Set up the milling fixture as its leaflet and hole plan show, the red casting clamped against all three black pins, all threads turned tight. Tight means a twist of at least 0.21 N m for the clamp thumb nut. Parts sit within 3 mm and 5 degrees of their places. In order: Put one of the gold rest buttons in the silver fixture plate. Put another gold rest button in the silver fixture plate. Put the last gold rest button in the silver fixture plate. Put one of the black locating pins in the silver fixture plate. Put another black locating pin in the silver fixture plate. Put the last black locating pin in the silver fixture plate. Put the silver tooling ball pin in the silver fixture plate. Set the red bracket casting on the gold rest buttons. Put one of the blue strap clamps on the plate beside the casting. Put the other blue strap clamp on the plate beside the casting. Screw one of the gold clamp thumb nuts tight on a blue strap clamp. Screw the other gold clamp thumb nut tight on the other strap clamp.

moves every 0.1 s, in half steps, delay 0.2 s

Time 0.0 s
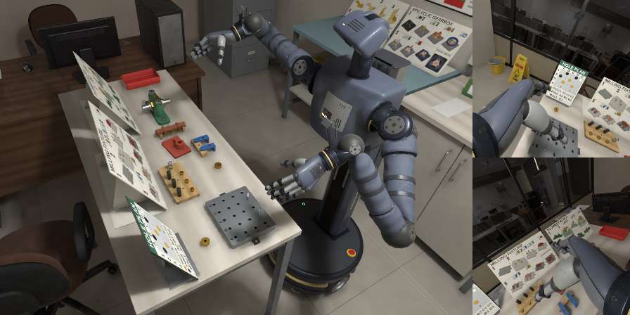C543 R480649545461557427411497546096t515488623i521606624m504606625r487607622l472604602e540660638 L538681426425556534542501591096t515512623i521394624m504394625r487393622l472396602e631714402

hold
R500496500 L500496500
R500486500e500486500 L500486500e500486500
R500474500e497476499 L500474500e503472501
R502462499e500462500 L500462500e503462501
R502452499e506446501 L501452502e497456499
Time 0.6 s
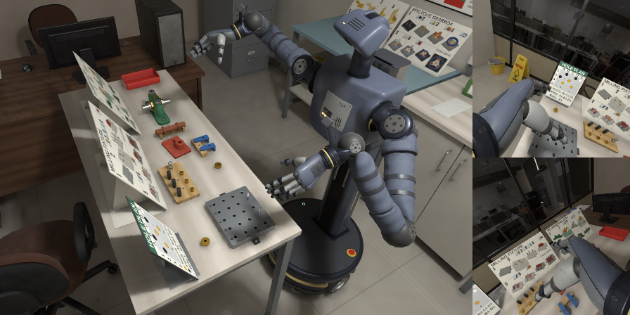C543 R480647545461557427411497546096t515488623i521606624m504606625r487607622l472604602e540658638 L538679426425556534542501591096t515512623i521394624m504394625r487393622l472396602e631713402

R500442500e511434502 L502444499e491448496
R500452500e506448501 L502452499e496456498
R500460500e500462500 L500460500e500460500
R500460500e497464499 L498462501e501460502
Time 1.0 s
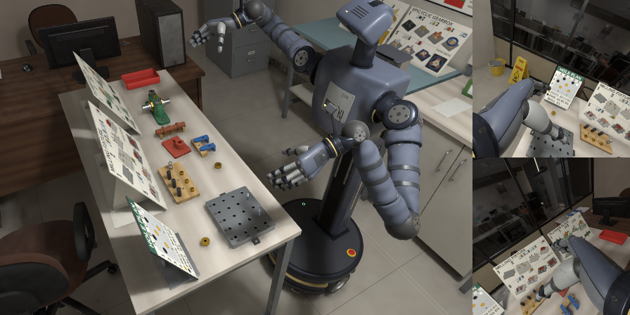C543 R480636545461557428411497546096t515488623i521606624m504606625r487607622l472604602e541647638 L538668426425556534542501591096t515512623i521394624m504394625r487393622l472396602e630703402

R500456500e500456500 L500456500e500458500
R500458500e500456500 L500456500e500458500
R500456500e500458500 L502456499e500456500
R500460500e498462501 L500460500e503460501
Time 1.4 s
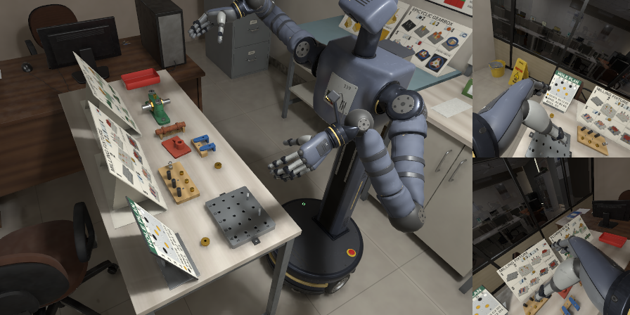C543 R480627545461557428411497546096t515488623i521606624m504606625r487607622l472604602e541638638 L538659426425556534542501591096t515512623i521394624m504394625r487393622l472396602e630694402

R500458500e500458500 L500458500e500458500
R500458500e500458500 L500458500e500458500
R500462500e498462501 L500460500e503460501
R502468499e490478499 L500468500e509464504
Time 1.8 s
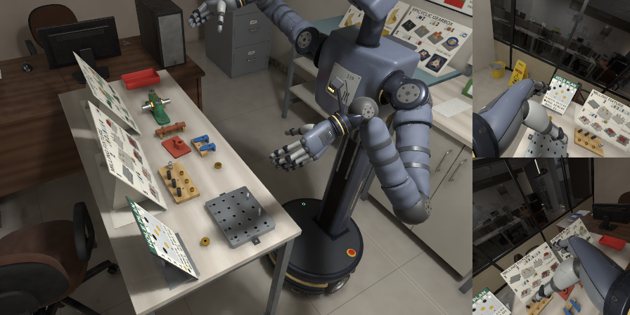C543 R480618545461557428411497546096t515488623i521606624m504606625r487607622l472604602e541628638 L538649426425556534542501591096t515512623i521394624m504394625r487393622l472396602e630684402

R502480499e489490498 L500480500e508476502
R500492500 L500494500
hold
hold
